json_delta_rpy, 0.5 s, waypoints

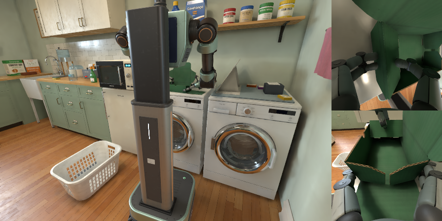R 597 -33 883, 19 89 -41, 98 -19 3, 126, tips 0 -74 145, 12 79 144, -12 75 145. L 636 149 899, 22 -48 -85, -31 -86 41, 33, tips 0 25 127, 12 -25 129, -12 -25 129. Base. Camera -799 -338 1195, 88 33 -35, 35 -94 -3

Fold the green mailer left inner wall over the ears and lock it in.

{"right": {"position": {"x": 0.3, "y": 0.7, "z": -0.6}, "rotation": {"roll": 0.1, "pitch": 0.0, "yaw": 0.2}, "grip": 0.94, "thumb": {"thumb_x": 0.0, "thumb_y": 8.5, "thumb_z": 3.0}, "index": {"index_x": 0.0, "index_y": -6.1, "index_z": 2.8}, "middle": {"middle_x": 0.0, "middle_y": -9.8, "middle_z": 3.7}}, "left": {"position": {"x": 29.8, "y": -2.3, "z": -24.8}, "rotation": {"roll": 2.1, "pitch": -11.2, "yaw": 1.3}, "grip": 0.22, "thumb": {"thumb_x": 0.0, "thumb_y": -2.4, "thumb_z": 0.0}, "index": {"index_x": 0.0, "index_y": 3.0, "index_z": 0.5}, "middle": {"middle_x": 0.0, "middle_y": 3.2, "middle_z": 0.5}}, "base": {"forward": 0.1, "left": 0.2, "turn_left": 0.0}}
